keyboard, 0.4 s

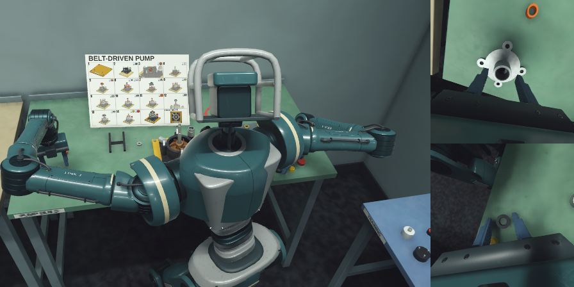R 329 1064 1027, -34 89 -32, -68 0 73, 42. L -490 999 925, 0 100 1, 92 0 40, 59. Base. Camera 1082, 5 68 73, 100 -7 0

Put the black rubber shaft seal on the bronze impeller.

R> f1 x23
